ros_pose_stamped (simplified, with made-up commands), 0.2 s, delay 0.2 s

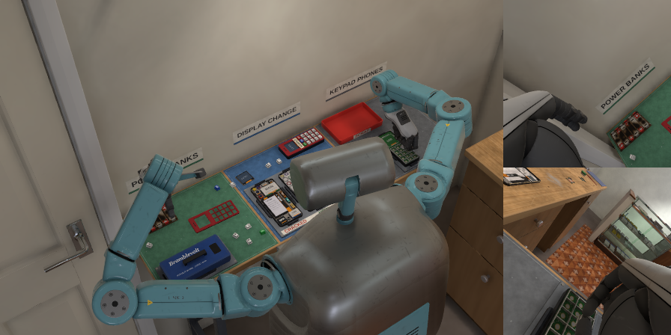R 394 -506 41, -3 -1 -100, -100 5 3, 0, tips 17 35 106, 19 56 108, 6 45 63. L 413 299 324, 0 0 -100, -100 0 0, 96, tips 15 12 123, 21 -106 124, 4 -106 125. Base. Camera -590 612 1551, 58 -33 -74, -53 -84 -4
right_pose: {position: {x: 0.3935, y: -0.5061, z: 0.0409}, orientation: {x: 0.689, y: -0.725, z: -0.008, w: 0.015}}
right_gripper: {position: 0.0000}
right_thumb: {thumb_x: 0.0174, thumb_y: 0.0354, thumb_z: 0.1061}
right_index: {index_x: 0.0189, index_y: 0.0558, index_z: 0.1081}
right_middle: {middle_x: 0.0061, middle_y: 0.0449, middle_z: 0.0625}
left_pose: {position: {x: 0.4130, y: 0.2993, z: 0.3237}, orientation: {x: 0.707, y: -0.707, z: 0.000, w: 0.000}}
left_gripper: {position: 0.0960}
left_thumb: {thumb_x: 0.0152, thumb_y: 0.0120, thumb_z: 0.1231}
left_index: {index_x: 0.0212, index_y: -0.1057, index_z: 0.1242}
left_middle: {middle_x: 0.0041, middle_y: -0.1062, middle_z: 0.1253}
base: {forward: 0.0000, left: 0.0000, turn_left: 0.000}

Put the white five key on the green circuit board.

right_pose: {position: {x: 0.3932, y: -0.5059, z: 0.0385}, orientation: {x: 0.688, y: -0.726, z: -0.007, w: 0.017}}
right_thumb: {thumb_x: 0.0178, thumb_y: 0.0401, thumb_z: 0.1037}
right_index: {index_x: 0.0192, index_y: 0.0516, index_z: 0.1055}
right_middle: {middle_x: 0.0061, middle_y: 0.0449, middle_z: 0.0624}
left_pose: {position: {x: 0.4131, y: 0.2994, z: 0.3234}, orientation: {x: 0.707, y: -0.707, z: 0.000, w: 0.000}}
